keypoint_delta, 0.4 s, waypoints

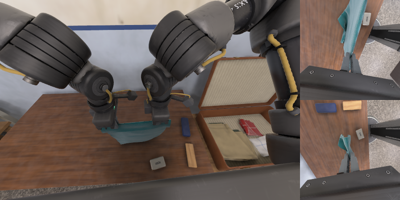R 26 351 198, 0 100 0, 9 0 -100, 6. L -133 351 183, 0 100 0, 10 0 -100, 6. Base. Head -6 49. Camera 825, 0 75 66, 100 0 0

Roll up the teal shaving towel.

R500459501499501504500501495 L500459500500501496499501505 B500500500
